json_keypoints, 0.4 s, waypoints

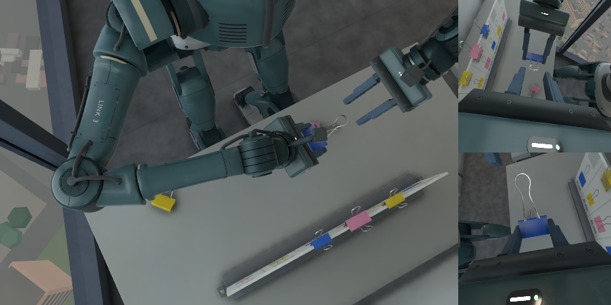R 376 -2 187, -1 71 -71, 100 1 0, 50. L 375 80 266, 1 -71 -71, -100 0 -1, 37. Base. Camera 495 -271 1003, -21 12 -97, 47 88 1
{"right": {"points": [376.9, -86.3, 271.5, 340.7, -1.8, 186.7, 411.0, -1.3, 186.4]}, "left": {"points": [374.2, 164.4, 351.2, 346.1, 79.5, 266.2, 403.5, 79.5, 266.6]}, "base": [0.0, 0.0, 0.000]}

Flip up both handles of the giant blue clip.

{"right": {"points": [376.9, -86.2, 271.1, 345.4, -1.7, 186.2, 406.1, -1.3, 185.8]}, "left": {"points": [373.9, 134.3, 331.7, 345.8, 49.5, 246.7, 403.2, 49.5, 247.0]}, "base": [0.0, 0.1, 0.000]}
